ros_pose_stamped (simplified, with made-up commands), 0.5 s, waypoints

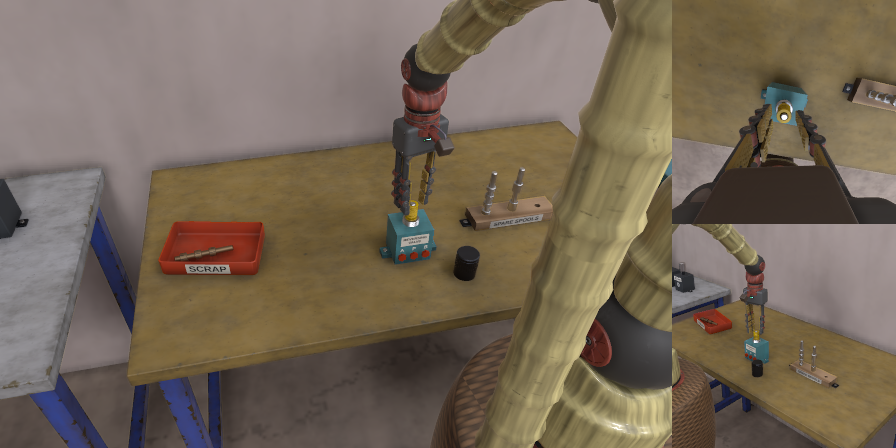R 548 6 969, 0 0 -100, 14 -99 -1, 38. Camera -191 394 1610, 72 -22 -65, -30 -95 -2
pose: {position: {x: 0.5477, y: 0.0062, z: 0.9689}, orientation: {x: -0.998, y: -0.069, z: 0.002, w: 0.002}}
gripper: {position: 0.0380}

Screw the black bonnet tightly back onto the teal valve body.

pose: {position: {x: 0.4946, y: -0.0399, z: 0.9976}, orientation: {x: -0.928, y: -0.374, z: 0.002, w: 0.005}}
gripper: {position: 0.0643}
